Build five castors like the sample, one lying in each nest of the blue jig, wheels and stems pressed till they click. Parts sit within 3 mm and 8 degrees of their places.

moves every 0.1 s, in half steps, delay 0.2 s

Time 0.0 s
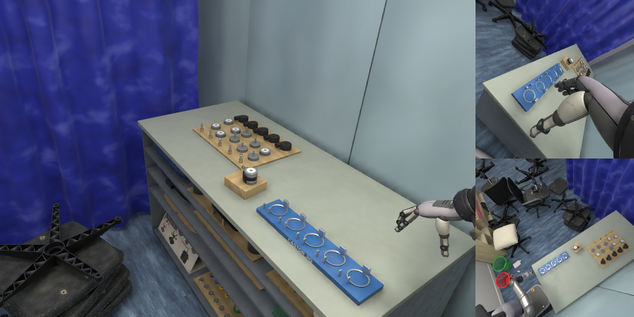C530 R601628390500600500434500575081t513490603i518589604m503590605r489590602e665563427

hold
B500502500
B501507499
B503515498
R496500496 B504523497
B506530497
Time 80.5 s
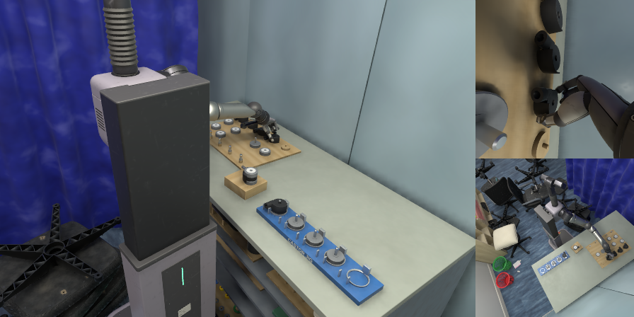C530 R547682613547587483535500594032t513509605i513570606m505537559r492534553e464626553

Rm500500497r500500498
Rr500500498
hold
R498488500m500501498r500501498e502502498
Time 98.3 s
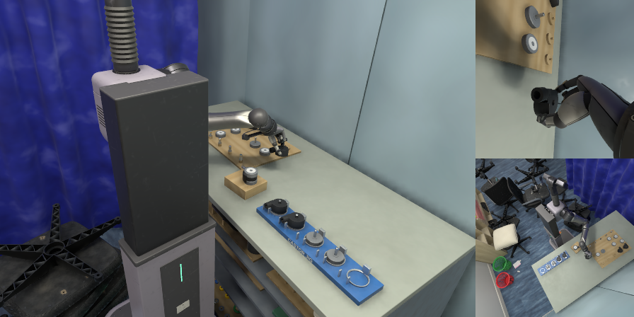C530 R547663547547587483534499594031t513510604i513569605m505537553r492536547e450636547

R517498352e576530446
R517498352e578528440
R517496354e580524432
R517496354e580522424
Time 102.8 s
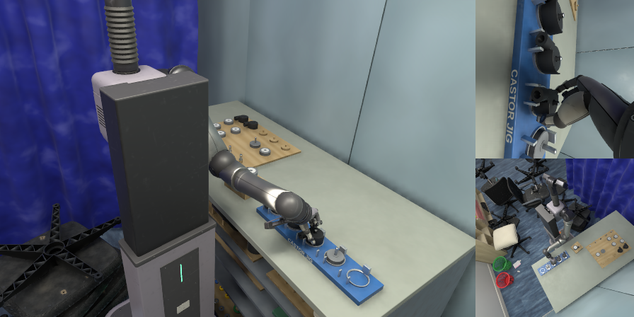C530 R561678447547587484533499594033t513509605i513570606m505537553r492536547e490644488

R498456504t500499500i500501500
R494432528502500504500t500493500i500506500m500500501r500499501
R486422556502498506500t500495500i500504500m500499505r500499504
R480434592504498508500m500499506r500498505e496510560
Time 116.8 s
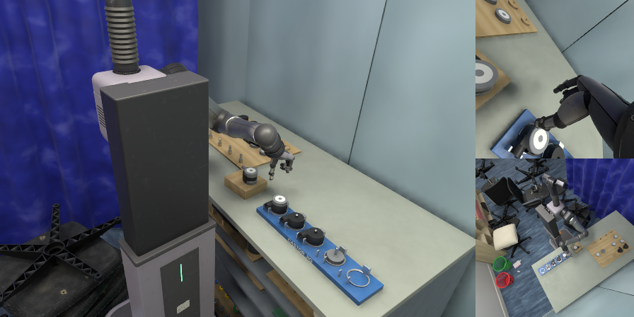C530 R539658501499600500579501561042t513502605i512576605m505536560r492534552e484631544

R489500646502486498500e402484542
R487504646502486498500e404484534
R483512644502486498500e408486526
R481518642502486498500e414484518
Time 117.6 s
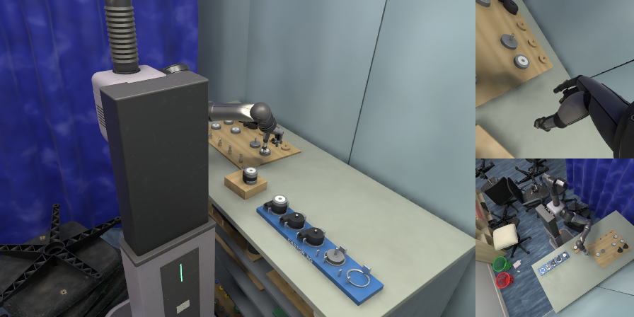C530 R535659547499600501570500572042t512502605i512576605m505536562r492534555e454627556

R461514636502486500500e450480506
R459506636502486498500e456478506
R454500634502486498500e460476506
R450498634500486498500e468476508
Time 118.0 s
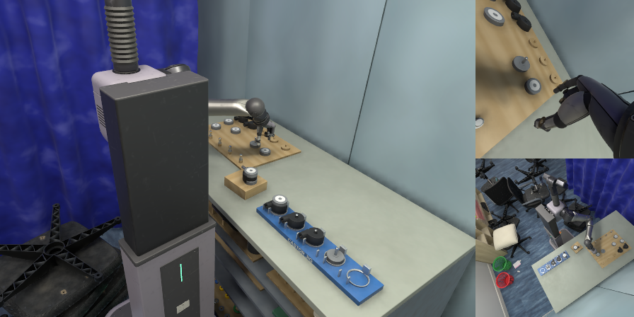C530 R530664570499600500564501577042t512502605i512576605m505536562r492534555e444624557

R448498634500486500500e474476508
R446498634500488498500e480476508
R444496632500488498500e486478508
R440496630502486498500e492478510
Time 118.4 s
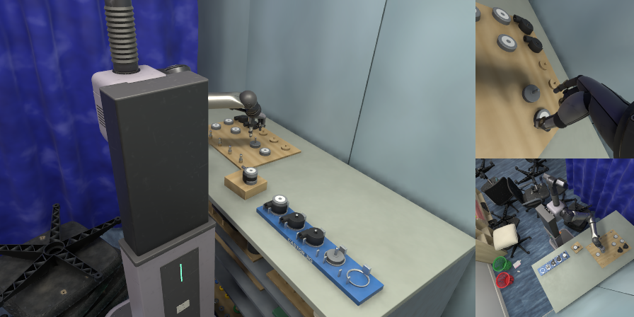C530 R522664592499600500558500582042t512502605i512576605m505536562r492534555e438620558

R438498628502486500500e498478512
R438502628502486500500e508478514
R438512624500488500500e516484512
R442522612500488500500e528492512
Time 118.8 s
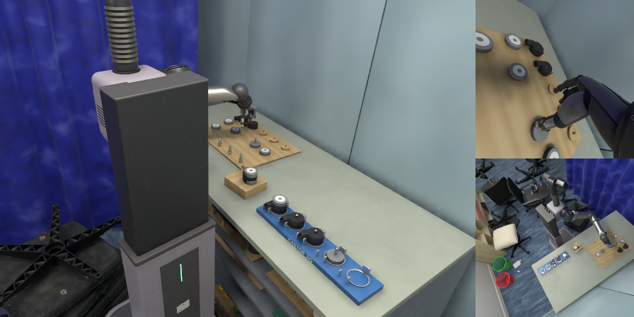C530 R513664614500600500551500586042t512502605i512576605m505536562r492534555e437616560

R458534580502490500500
R474540546
R490532518
hold
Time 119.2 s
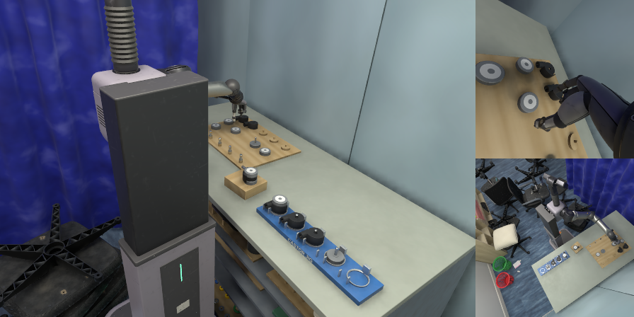C530 R504667632500600499545501589042t512502605i512576605m505536562r492534555e440614562

R498504500
hold
hold
hold
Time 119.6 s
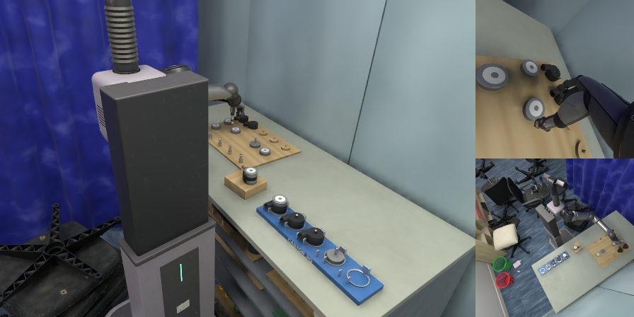C530 R502671635500600500544500590042t512502605i512576605m505536562r492534555e442615562

hold
R500498496
hold
R500498496
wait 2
R500510498
R502524498
R502544496
R502556496t500502500i500498500
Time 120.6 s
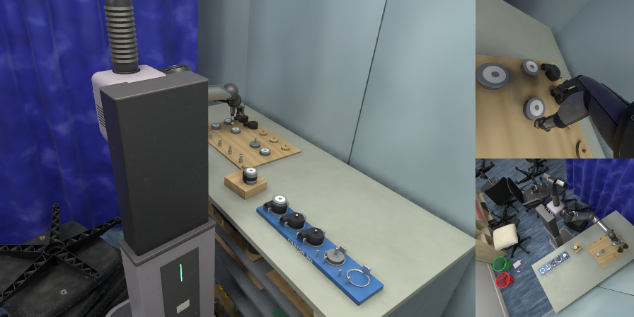C530 R503672635500600500544500590042t512502605i512576605m505536562r492534555e442615562

R500554498i500497500
R500544498t501508500i501491500m500500499r500500498
R498526498t501500500i500499500m500500501r500501500
Rt500507500i500493500m500500499r500500499
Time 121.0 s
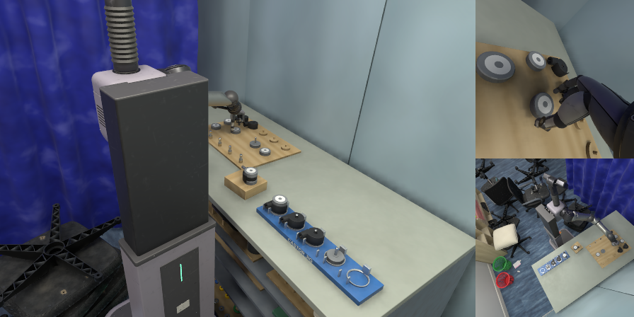C530 R503681635500600500544500590040t512503605i513574605m505536562r492534555e444618561

R500502498t500498500i500504500m500500501r500500501
Rt500501500i500497500
Rt500502500i500496500
Ri500496500
Ri500495500
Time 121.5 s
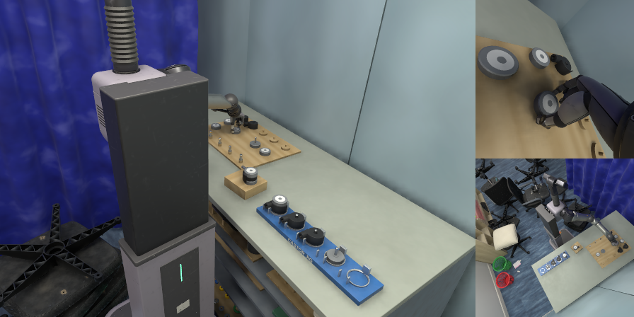C530 R503683635500600500544500590035t513506605i513571606m505536562r492534555e445619560

Ri500497500
Rt500508499i501491499m500500498r500500499
Rt500515498i501485497m500500497r500500497
Rt501517498i502483497
Rt501519497i502482496m500500497
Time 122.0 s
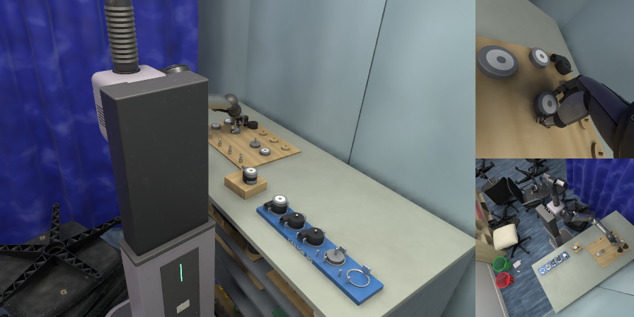C530 R503683635500600500544500590031t513508605i513566606m505536562r492534555e446619560

Rm500500497r500500498
Rr500500498
Rm500500497r500500498
hold
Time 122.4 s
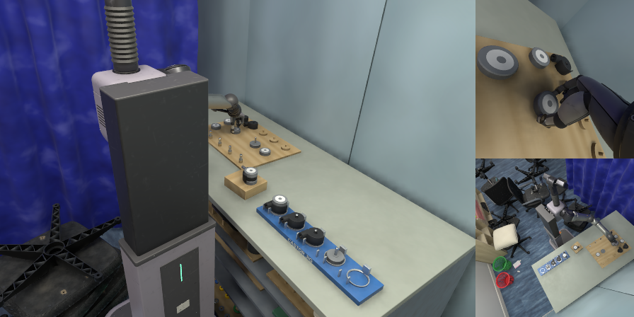C530 R503683635500600500544500590029t513509604i513565605m505537557r492534551e446619560

Rm500500497r500500498
hold
R498488498
R498468498m500501498r500501498e492496502
R504440492500506498500
R514410482500520500500
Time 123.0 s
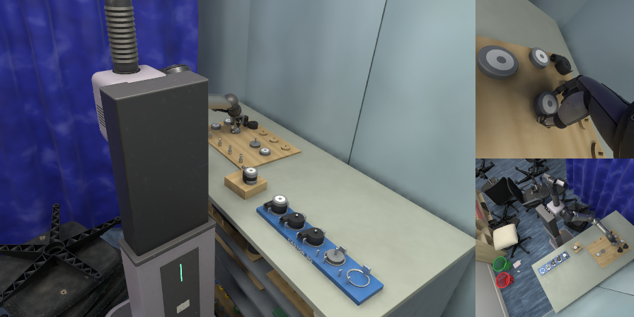C530 R503683635500600500544500590029t513509604i513565605m505537554r492534549e445619560

R534398464500532500500
R556404442500538500500t502519498r500501499e476466512
R576426422500540500500e490478508
R588448408500542500500e504490506
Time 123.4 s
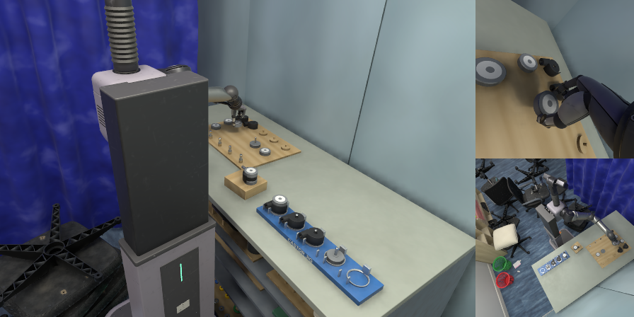C530 R505672633500600501552500586030t513509604i513565605m505538553r492535547e441615562

R594464400500542500500e516494506
R596474396500542500500e524498506
R594478394500542500500e532498508
R594478392500542500500e536498508
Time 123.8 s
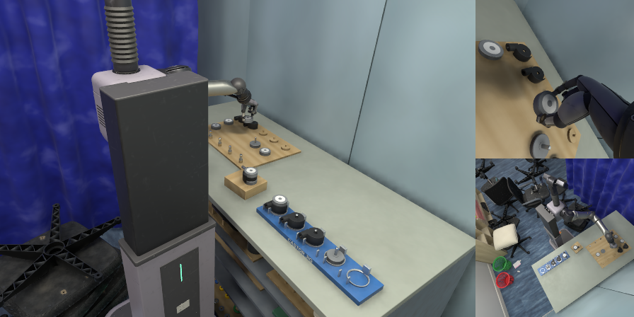C530 R518662619500600501570499571030t513509605i513565605m505538553r492536547e440612563

R590478388500542500500e538498508
R588478386498542500500e542500506
R582478384498542500500
R578478382500544500500
